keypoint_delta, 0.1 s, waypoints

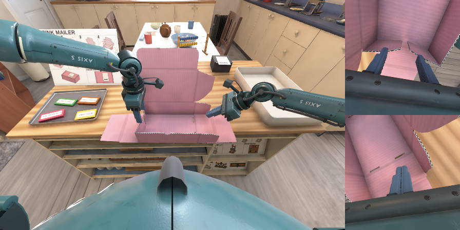R 161 413 376, -64 74 21, 30 -1 95, 0. L -129 384 355, -2 100 0, -2 0 -100, 61. Base. Head 0 48. Camera 1273, 0 74 67, 100 0 0

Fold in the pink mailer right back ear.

R542510520487483517491483516 L499512500498498492498500501 B500500500 E501499
